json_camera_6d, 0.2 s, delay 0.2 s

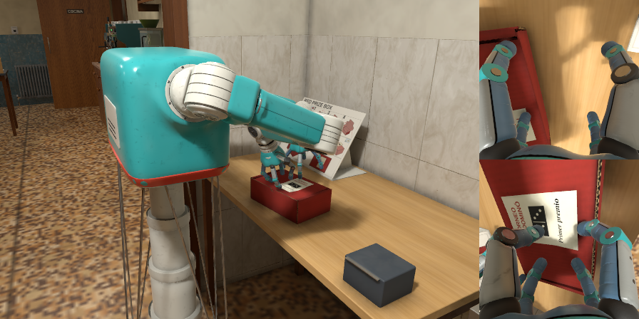R 140 63 1294, 34 79 50, -91 16 37, 52, tips 0 -33 123, 37 0 124, 0 33 123, -33 0 123. L 233 24 1413, 13 87 48, 24 -50 83, 124, tips 0 68 123, 69 0 123, 0 -70 122, -69 0 123. Base. Camera 607, -1 -94 -34
{"right": {"position": [0.140, 0.063, 1.294], "rotation": [-0.217, 0.586, -0.781, -0.914, 0.159, 0.373], "gripper": 0.052, "thumb": [0.000, -0.033, 0.123], "index": [0.037, 0.000, 0.124], "middle": [0.000, 0.033, 0.123], "ring": [-0.033, 0.000, 0.123]}, "left": {"position": [0.233, 0.024, 1.413], "rotation": [-0.962, -0.012, 0.274, 0.243, -0.500, 0.831], "gripper": 0.124, "thumb": [0.000, 0.068, 0.123], "index": [0.069, 0.000, 0.123], "middle": [0.000, -0.070, 0.122], "ring": [-0.069, 0.000, 0.123]}, "base": [0.000, 0.000, 0.000]}

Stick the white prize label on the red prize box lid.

{"right": {"position": [0.128, 0.047, 1.282], "rotation": [-0.253, 0.471, -0.845, -0.949, 0.050, 0.312], "gripper": 0.052, "thumb": [0.000, -0.033, 0.123], "index": [0.033, 0.000, 0.123], "middle": [0.000, 0.032, 0.123], "ring": [-0.032, 0.000, 0.123]}, "left": {"position": [0.232, 0.026, 1.417], "rotation": [-0.962, -0.015, 0.272, 0.241, -0.511, 0.825], "gripper": 0.108, "thumb": [0.000, 0.069, 0.123], "index": [0.069, 0.000, 0.123], "middle": [0.000, -0.059, 0.125], "ring": [-0.069, 0.000, 0.123]}, "base": [0.000, 0.000, 0.000]}
